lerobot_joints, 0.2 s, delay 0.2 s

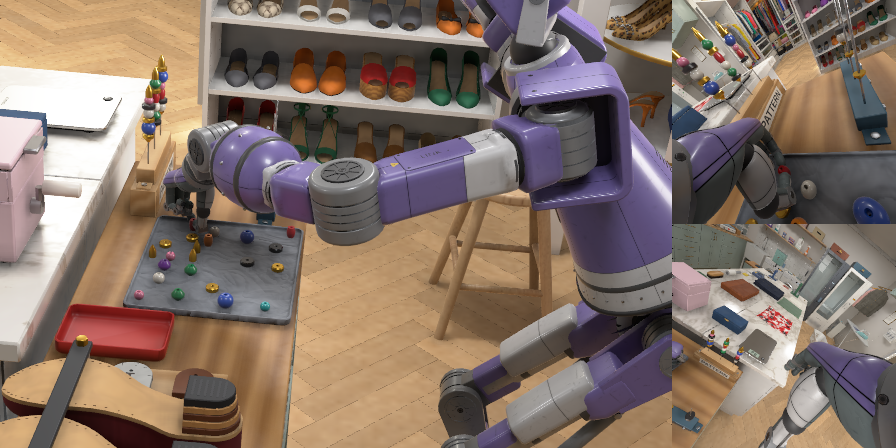R joints 151 58 -68 87 -96 104 -153, 517 -324 421, 0 0 -100, 100 0 0, 96, tips 15 -12 123, 21 106 124, 4 106 125, -13 107 122. L joints 108 28 -85 78 82 -47 -6, 617 12 9, 1 -2 -100, -58 82 -2, 4, tips 17 -32 106, 19 -58 108, 6 -43 74, -10 -40 65. Torso joints 340. Base. Camera 343 1640 879, 2 -89 -46, -99 -7 9
{"right_j1.pos": 150.8, "right_j2.pos": 57.6, "right_j3.pos": -68.2, "right_j4.pos": 86.5, "right_j5.pos": -95.7, "right_j6.pos": 104.1, "right_j7.pos": -152.7, "right_grip.pos": 100, "right_thumb_x.pos": 14.9, "right_thumb_y.pos": -12.0, "right_thumb_z.pos": 123.1, "right_index_x.pos": 21.1, "right_index_y.pos": 105.6, "right_index_z.pos": 124.2, "right_middle_x.pos": 3.9, "right_middle_y.pos": 106.3, "right_middle_z.pos": 125.3, "right_ring_x.pos": -12.5, "right_ring_y.pos": 106.7, "right_ring_z.pos": 121.6, "left_j1.pos": 107.7, "left_j2.pos": 27.8, "left_j3.pos": -85.3, "left_j4.pos": 78.0, "left_j5.pos": 81.8, "left_j6.pos": -46.9, "left_j7.pos": -6.3, "left_grip.pos": 4, "left_thumb_x.pos": 17.3, "left_thumb_y.pos": -31.8, "left_thumb_z.pos": 106.1, "left_index_x.pos": 18.6, "left_index_y.pos": -57.8, "left_index_z.pos": 107.8, "left_middle_x.pos": 6.4, "left_middle_y.pos": -43.1, "left_middle_z.pos": 74.1, "left_ring_x.pos": -10.2, "left_ring_y.pos": -40.4, "left_ring_z.pos": 65.5, "t1.pos": 340.3, "forward.pos": 0.0, "left.pos": 0.0, "turn_left.pos": 0.0}

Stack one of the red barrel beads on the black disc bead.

{"right_j1.pos": 150.8, "right_j2.pos": 57.6, "right_j3.pos": -68.2, "right_j4.pos": 86.5, "right_j5.pos": -95.7, "right_j6.pos": 104.1, "right_j7.pos": -152.7, "right_grip.pos": 100, "right_thumb_x.pos": 14.9, "right_thumb_y.pos": -12.0, "right_thumb_z.pos": 123.1, "right_index_x.pos": 21.1, "right_index_y.pos": 105.6, "right_index_z.pos": 124.3, "right_middle_x.pos": 3.9, "right_middle_y.pos": 106.3, "right_middle_z.pos": 125.3, "right_ring_x.pos": -12.6, "right_ring_y.pos": 106.7, "right_ring_z.pos": 121.6, "left_j1.pos": 108.8, "left_j2.pos": 28.1, "left_j3.pos": -84.8, "left_j4.pos": 79.1, "left_j5.pos": 82.0, "left_j6.pos": -48.3, "left_j7.pos": -5.4, "left_grip.pos": 0, "left_thumb_x.pos": 18.0, "left_thumb_y.pos": -36.3, "left_thumb_z.pos": 104.8, "left_index_x.pos": 19.6, "left_index_y.pos": -54.8, "left_index_z.pos": 105.8, "left_middle_x.pos": 6.4, "left_middle_y.pos": -43.2, "left_middle_z.pos": 68.8, "left_ring_x.pos": -10.2, "left_ring_y.pos": -40.5, "left_ring_z.pos": 60.2, "t1.pos": 340.3, "forward.pos": 0.0, "left.pos": 0.2, "turn_left.pos": 0.0}
